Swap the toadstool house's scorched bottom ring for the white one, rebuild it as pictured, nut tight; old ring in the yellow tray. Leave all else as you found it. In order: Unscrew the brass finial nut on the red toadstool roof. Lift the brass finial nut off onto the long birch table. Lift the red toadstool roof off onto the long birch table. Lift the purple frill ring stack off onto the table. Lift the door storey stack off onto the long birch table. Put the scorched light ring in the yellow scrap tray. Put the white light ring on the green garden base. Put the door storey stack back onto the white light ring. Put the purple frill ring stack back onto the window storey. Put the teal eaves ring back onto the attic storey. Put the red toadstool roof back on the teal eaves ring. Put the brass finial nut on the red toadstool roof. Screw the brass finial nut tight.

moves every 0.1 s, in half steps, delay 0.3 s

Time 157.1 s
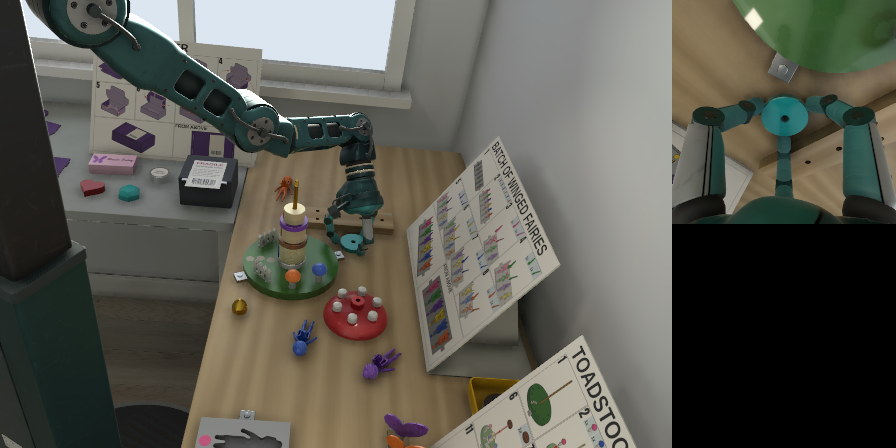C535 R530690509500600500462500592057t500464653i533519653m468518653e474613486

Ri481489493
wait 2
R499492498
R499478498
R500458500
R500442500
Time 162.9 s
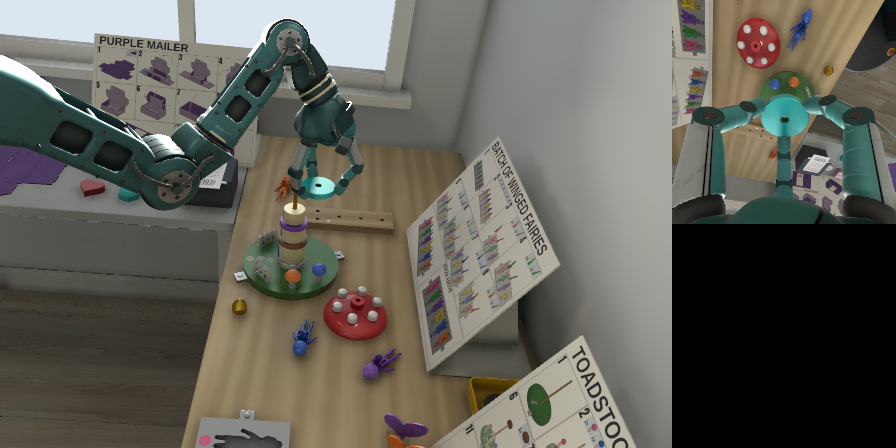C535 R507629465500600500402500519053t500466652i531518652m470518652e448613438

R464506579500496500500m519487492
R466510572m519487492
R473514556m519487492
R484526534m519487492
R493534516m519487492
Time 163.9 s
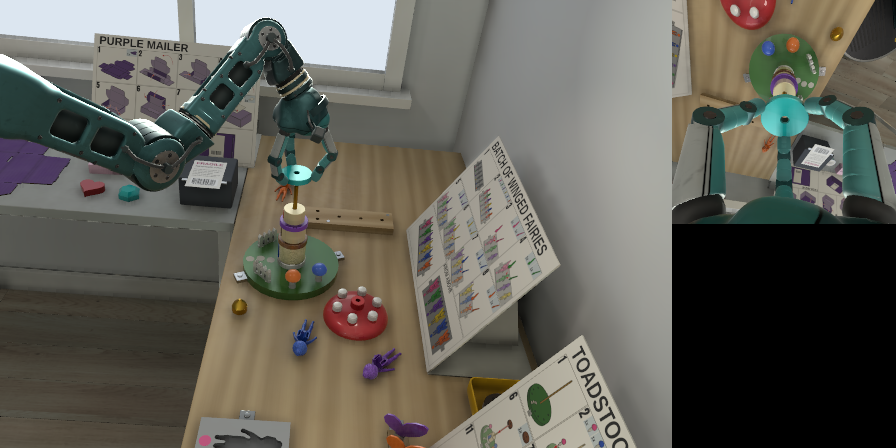C535 R497637486500600500401500517053t500466652i531518652m470518652e441612447

R502510499m519487492
Rm519487492
R500506500i481490494m519487493
Rm519487492
Rm519487492
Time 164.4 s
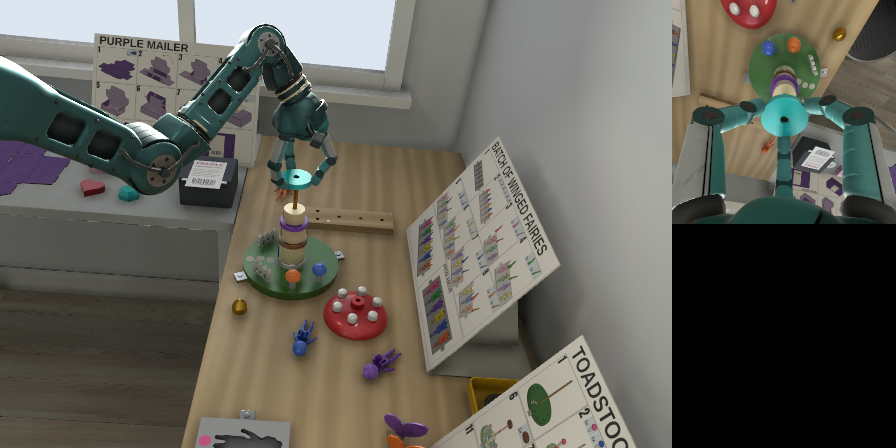C535 R497639486500600500401500516053t500466652i531518652m470518652e440613446

R497496500i481490493m519487492
R497496500i481490493m519487492
Ri481490493m519487492
Ri481490493m519487492
Ri481490493m519487492
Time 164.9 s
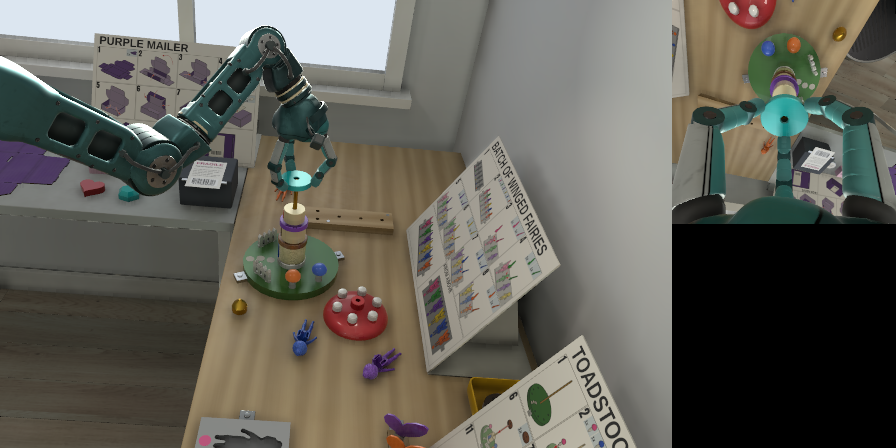C535 R497639486500600500401500516053t500466652i531518652m470518652e440613446

Ri481490493m519487492
R497514500i481490493m519487492
R497536500i481490493m519486492
R497552500i481490493m519486492
R497566500
R498554501
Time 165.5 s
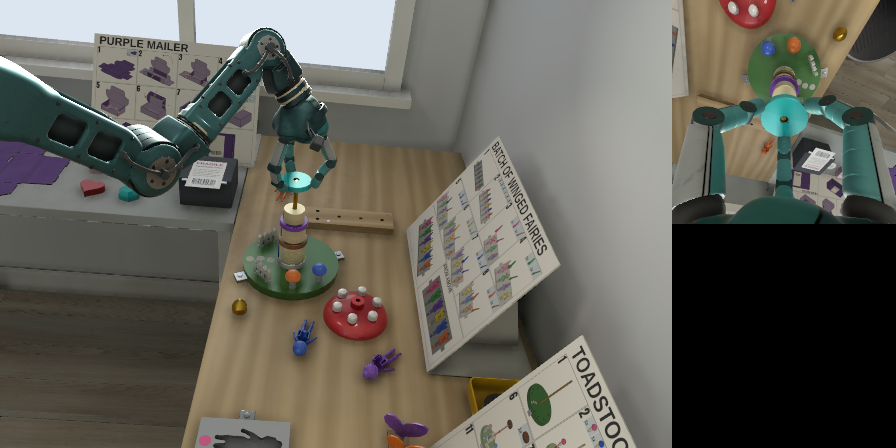C535 R497641486501600500401501516053t500467652i531518652m470517652e440614446

R497536500
R496518498
hold
hold
R500500500500500500500
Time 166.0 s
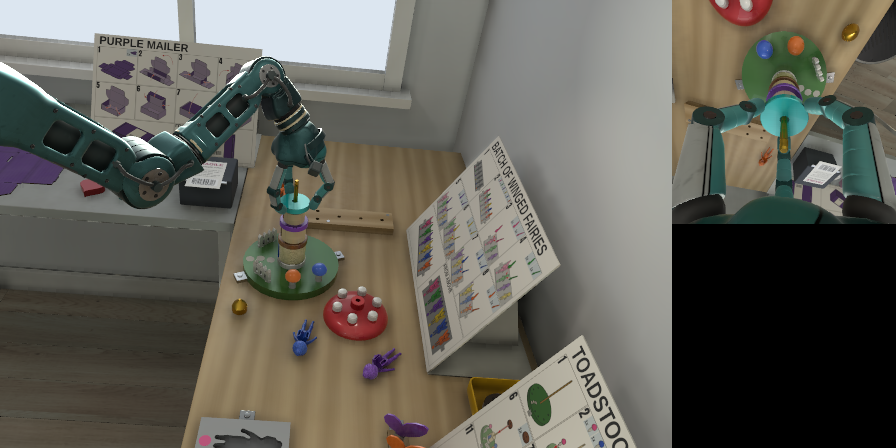C535 R497652486500600500401500516053t500466652i531518652m470517652e437618443

hold
hold
hold
hold
R498500501500502500500t500508498i491494497m510494497
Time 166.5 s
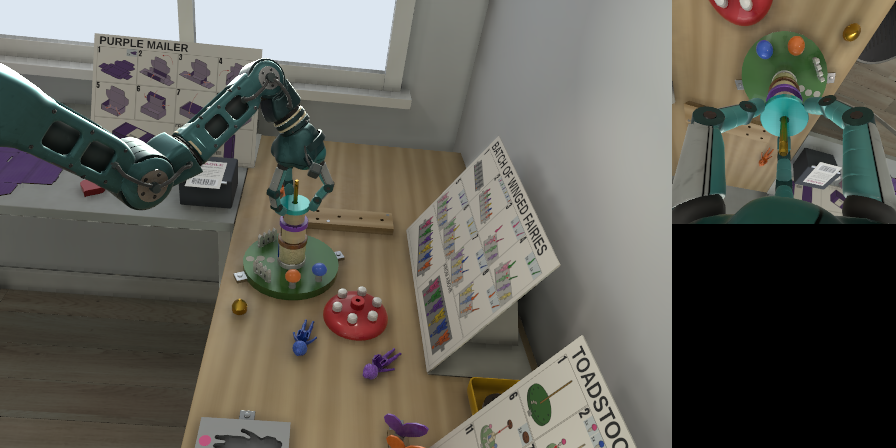C535 R497653486501600500401501516053t500466652i531518652m470517652e437618443

R497502500t500499500i499500500m501500500
R497502500498500501500i501500500m499500500
R497498500498496501500t500499500i501501500m499501500
R498478501500498500500t500499500i502501500m499501500
R500454500t500498500i502501500m498501500
R500426500t500494499i505503500m495503500
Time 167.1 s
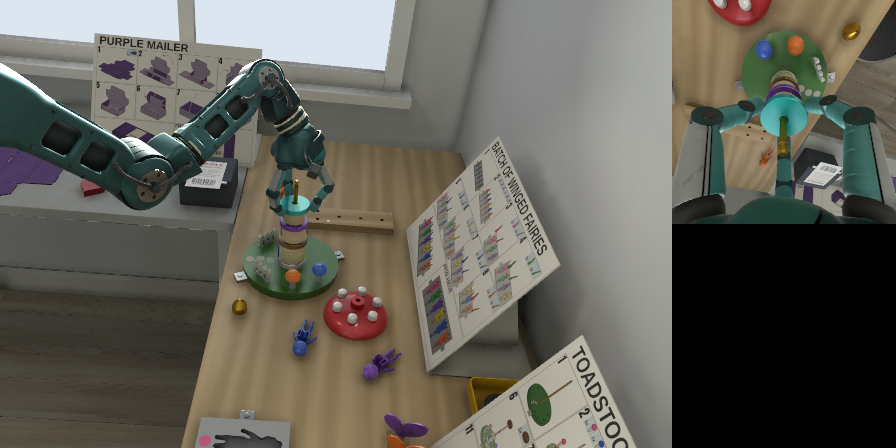C535 R497653486500600500401500517056t500464653i532518652m468518652e437618443

R500412497t500494500i504502500
R506426492
R514454486
R528488474498504501500
R542516460500506500500
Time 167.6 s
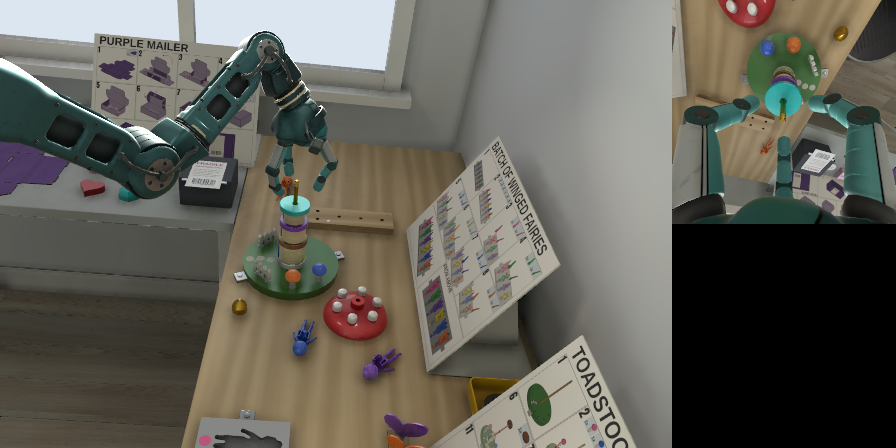C535 R496637486501600500401501516068t500457652i537521652m464521652e441612447

R554534446500506500500
R560546438500504500500
R565548437500504500500
R563548438500506500500
R563548438502506499500
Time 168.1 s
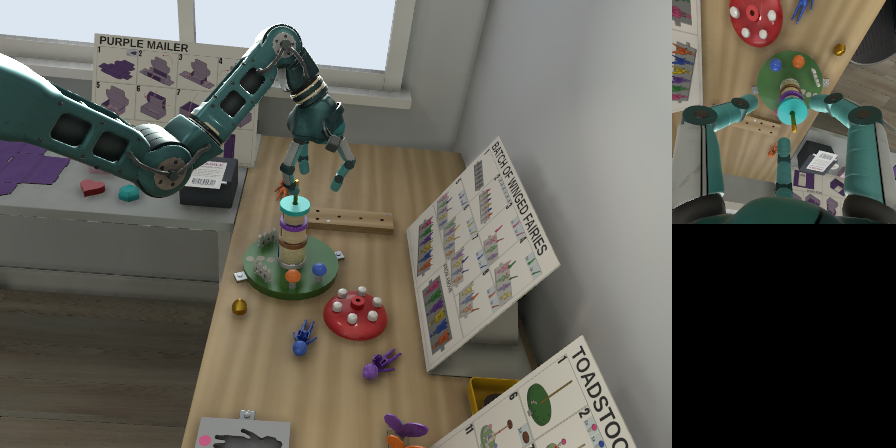C535 R507638476500600500402500520069t500457653i537521652m463521652e446613440

R561550439502506499500
R555550444
R546550455499504498500
R528548472
R513540487
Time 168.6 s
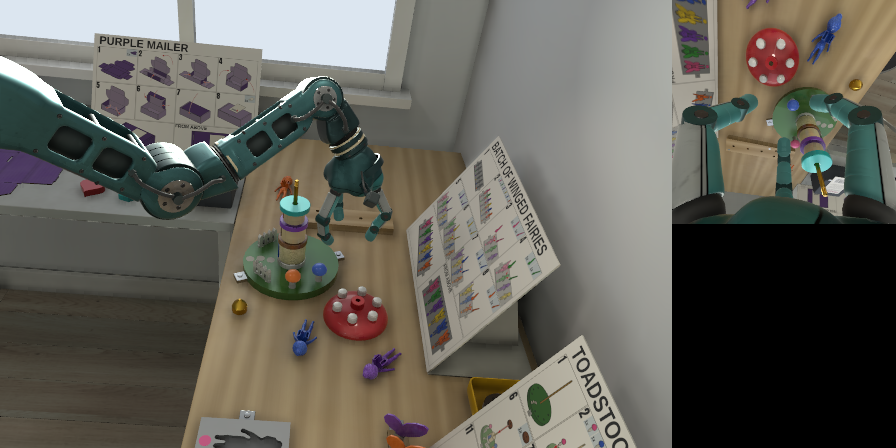C535 R524652459499600500403499525069t500457653i537521652m463521652e453613431

R503524495
hold
hold
hold
hold
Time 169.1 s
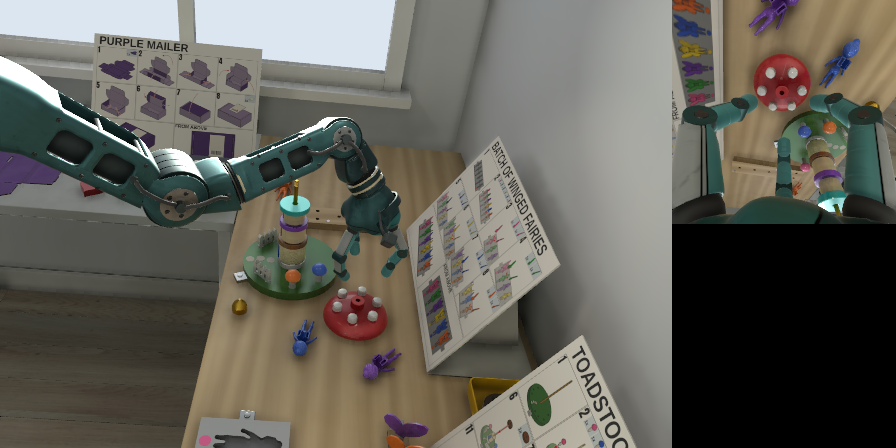C535 R529661453500600499403500526069t500457653i537521652m463521652e454613428

R500500503
R501502504
hold
hold
hold
R502526499t500505500i496498500m504498500
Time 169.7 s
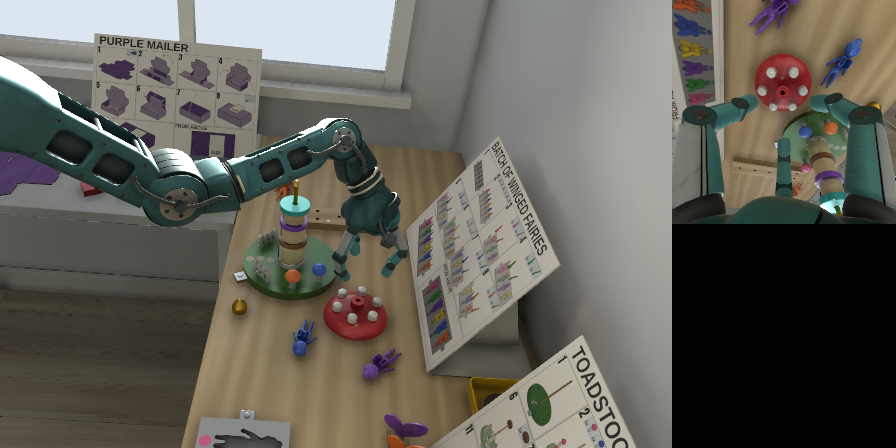C535 R529662454500600499403500526069t500457653i537521652m463521652e454613429

R502556499t500511500i491495500m509495500
R502582499t500512500i490494500m510494500
R503590500t500512500i490494500m510494500
R502572499502498499500t500505500i497498500m504498500
R500542500t500504500i497498500m504498500
R500518500t500503499m502499499
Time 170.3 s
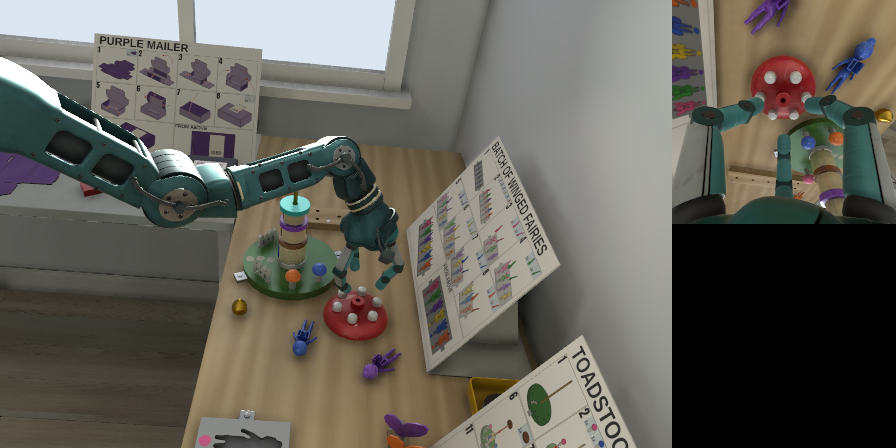C535 R529675453499600499403500526048t500468653i528516652m472516652e454613429

Rt500507497i492495497m508495497
R500500500t500501500i498499500m501499500
Rt500504499i495497499m505497499
Rt500497502i502501502m498501502
Rt500497501
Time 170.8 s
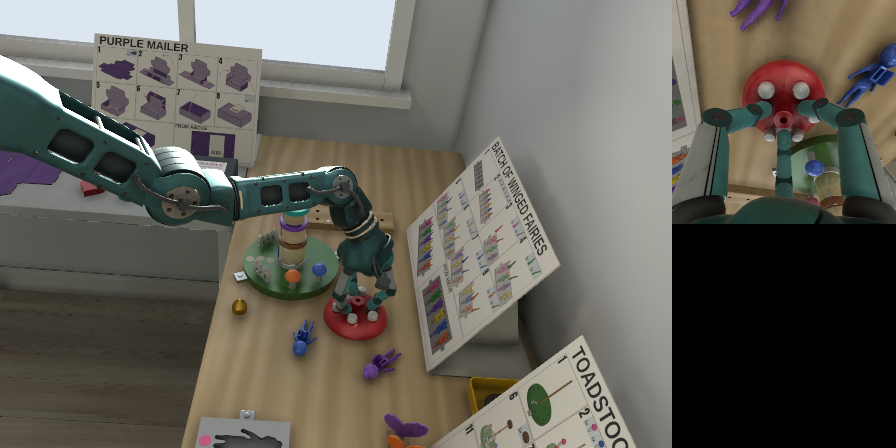C535 R530683453500600500403500525031t500477651i521512651m479512651e455612429

Rt500503501i498499501m502499501
Ri496498500m504498500
Rt500505500
Rt500505500i496498500m504498500
Rt500501500i496498500m502499500
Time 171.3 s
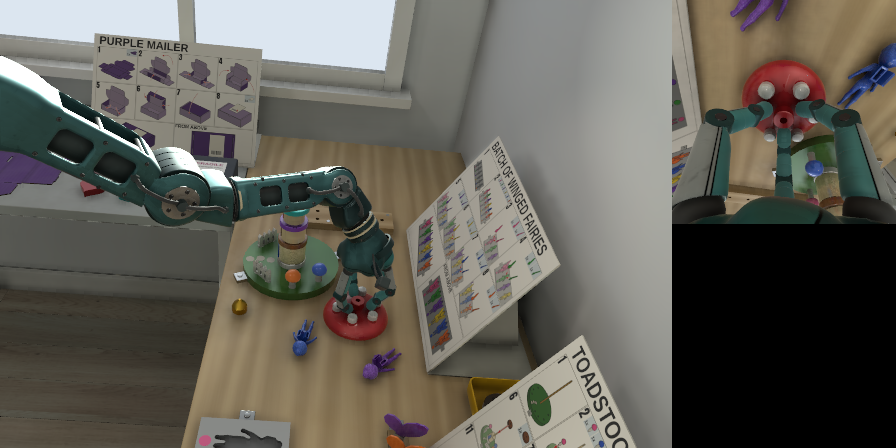C535 R530683453500600500403500525028t500478653i520511652m481511652e454613428

Ri496498500m499500500
Rt500507497i493496496m508496496
Rt500517492i483490489m520489489
Rt500521489i478487485m524486485
Rt500519490
hold
Rt500518491
hold
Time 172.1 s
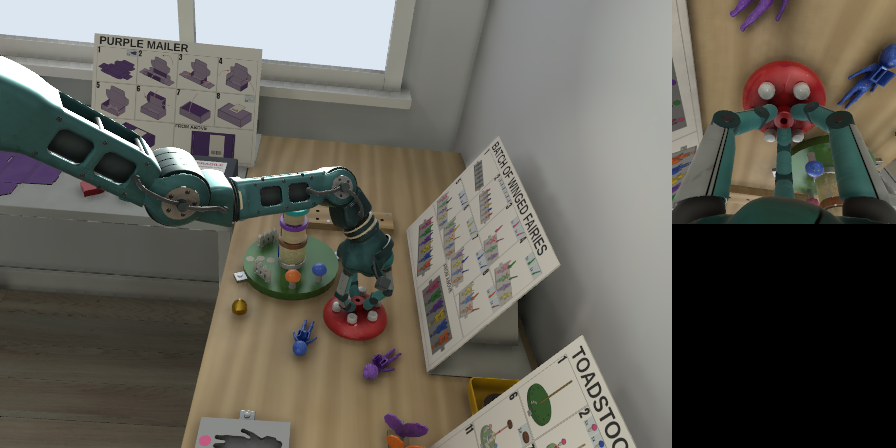C535 R529683453500600500403500525020t500483652i516509652m483510652e454613428

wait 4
R500496500
hold
hold
hold
R502486499
R500474500
R500456500
R498438501t500519490i477487485m524486484
R492418506t500521488i474486482m527484481
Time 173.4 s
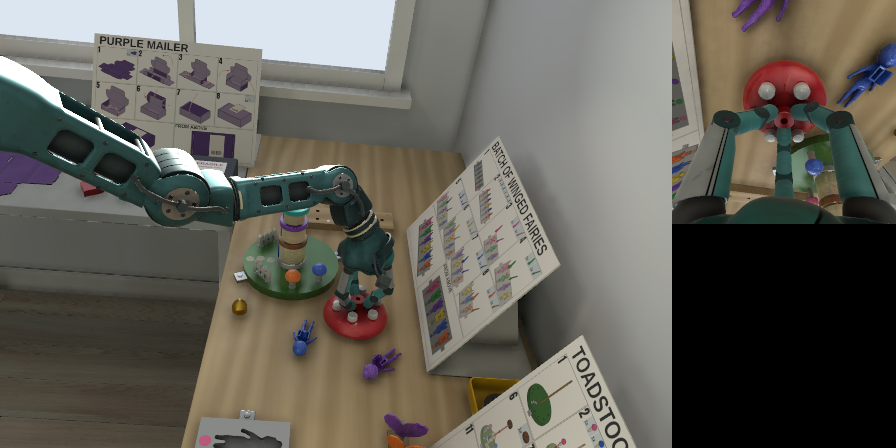C535 R530681453500600500403500525020t500483652i516509652m483510652e454613428

R483408514t500524486i471484479m530482478
R472408528498494501500t500525486i470483478m531482477
R462412539498488501500i470483478
R457414543500486500500t500524486i470483478
R456416541500486500500
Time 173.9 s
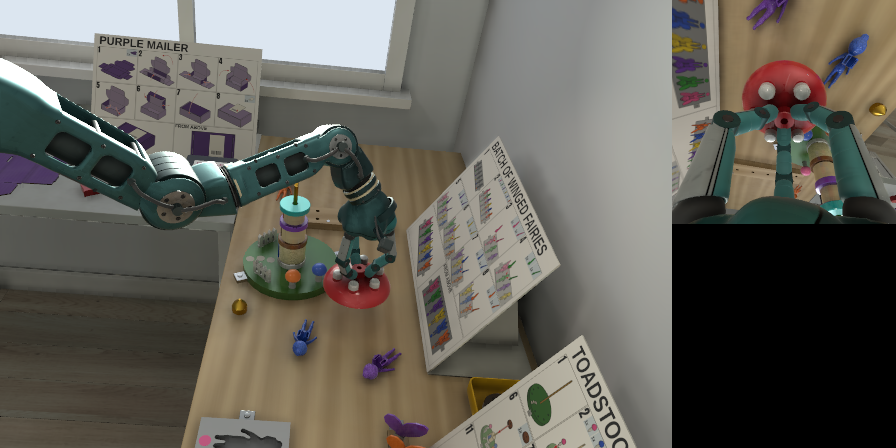C535 R527660456501600500403501524019t500483652i515509651m484509652e452614430

R455416542500488503500
R456416544500488503500
R456416544500486500500
R453420546500486500500
R445434553498486501500
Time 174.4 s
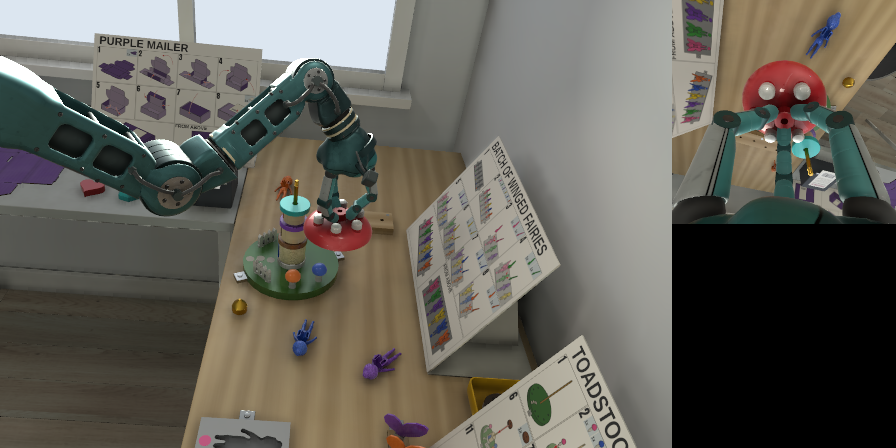C535 R515638468500600500401500512019t500483652i515509651m484509652e450612437

R440448559498488501500
R445470556501490502500
R454488545501492502500
R472512526i469484477
R489528512i469484477
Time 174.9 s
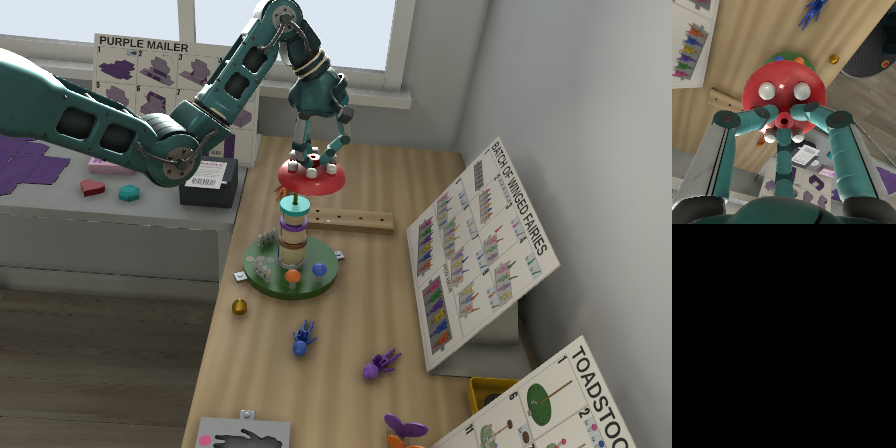C535 R502623481501600500400501501019t500483652i515509651m484509652e448608445

R497532503i469484477
R498526501i469484478
R500520500i469484478
R499516498i469484477
R499508498i469484477
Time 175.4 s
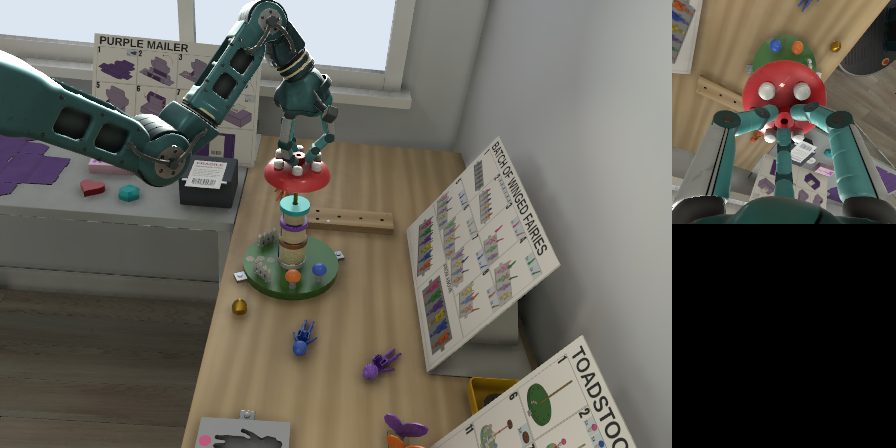C535 R497629486500600500400500498019t500483652i515509651m484509652e443610447

Ri469484477
Ri469484477
Ri469484477
R500500500i469484477
R500516500i469484477
R499534498i469484477
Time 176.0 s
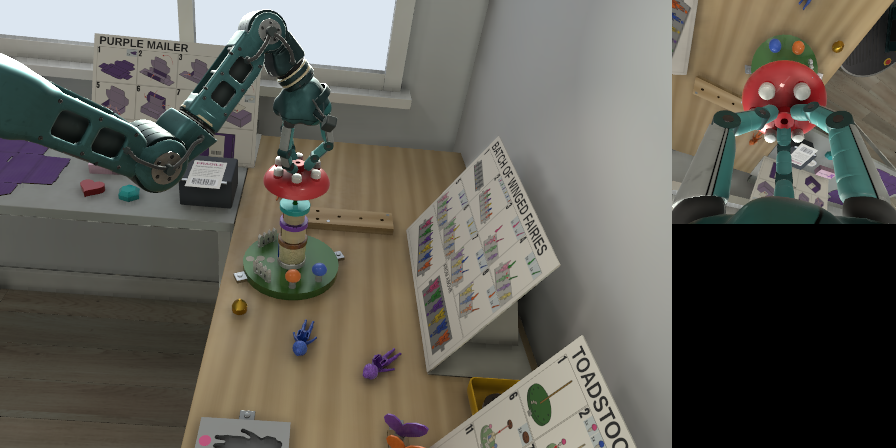C535 R497631486500600500400500498019t500483652i515509651m484509652e442612447

R499540498i469485477
R500536500i469485477
R500530500i469485478
R500520500i469485478
R500508500i469485478
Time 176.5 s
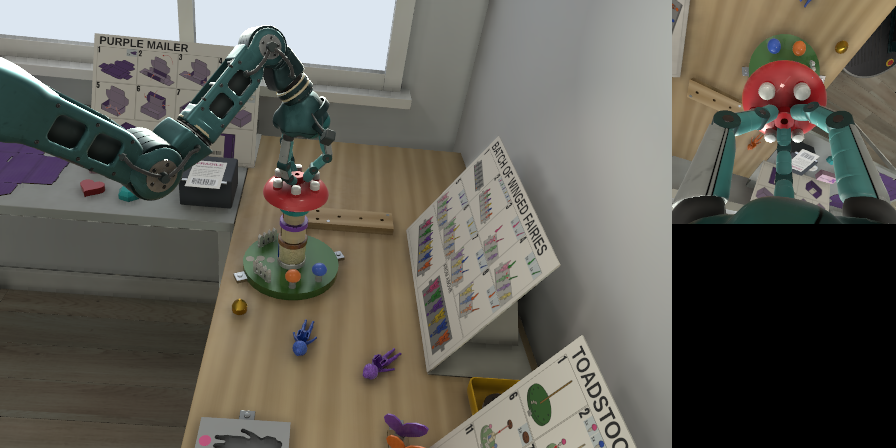C535 R497639486500600500400500498019t500483652i515509651m484509652e441614445

Ri469485478
Ri469485478
Ri469485478
R499500498t500518490i475488484m525486484
Rt500506497i491496496m509495496
Rt500499500i501500500m499500500
R500498500t500499500
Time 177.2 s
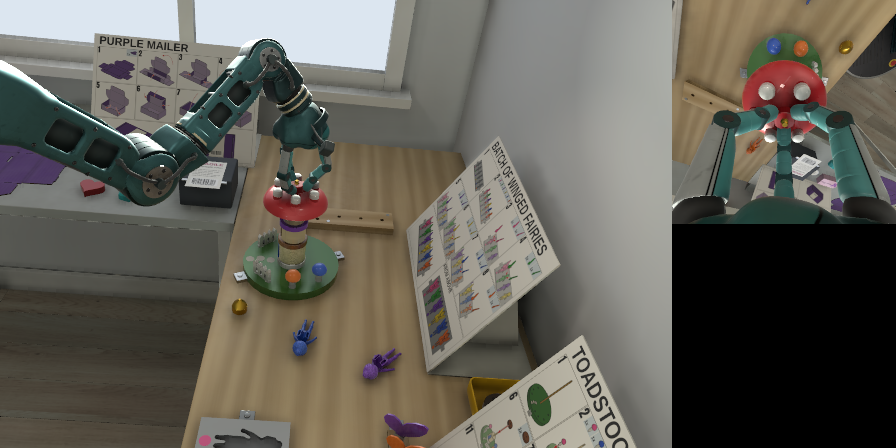C535 R497643486500600500400500498019t500483652i515509651m484509652e439616443

R500498500500498500500t500499500i501501500m499501500
R500500500500500500500t500499500i501501500m499501500
R500496500500502500500t500494500i504503500m496503500
R500476500t500492500i507504500m494504500
R499456498t500493500m495503500
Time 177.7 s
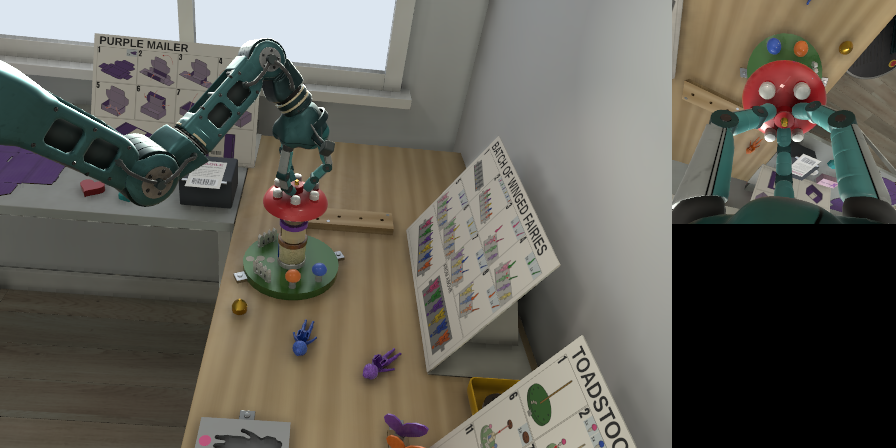C535 R497643486500600500400500498025t500480652i518510652m481511652e439616443

R495446494500498500500
R490448485
R478470464498502501500
R463496442500504503500
R452522426499504506500
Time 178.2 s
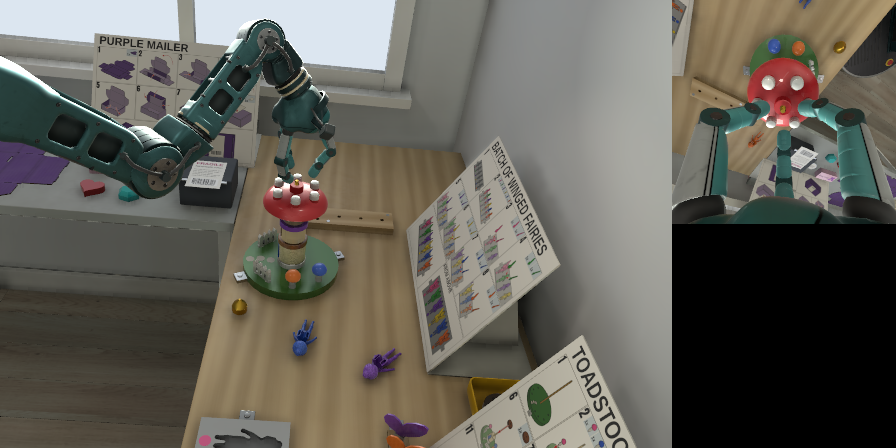C535 R496633485500600500400500498040t500472652i525514652m475514652e441614445

R451544421499504506500
R456568430499504506500
R463584442498506507500
R471594452498506507500
R473598458499504506500
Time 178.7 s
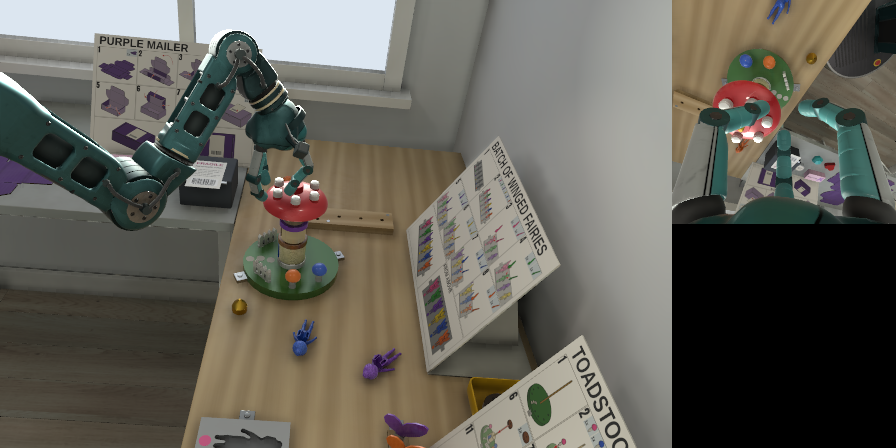C535 R486637468498600501400498501041t500472652i525514652m475514652e436623437

R474598459500504503500
R477594462500504503500
R480576470500504503500
R485552479
R494526489
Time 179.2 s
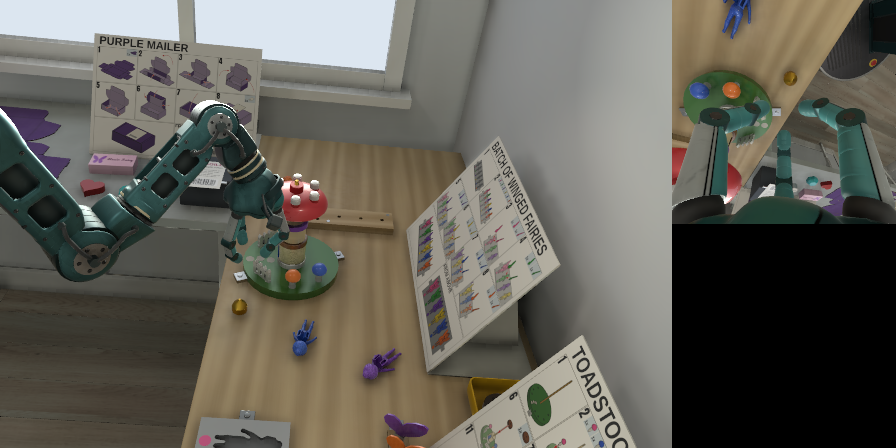C535 R478663456493600500400493505041t500472652i525514652m475514652e422635421

R497510497
hold
hold
R500512500
R500528500
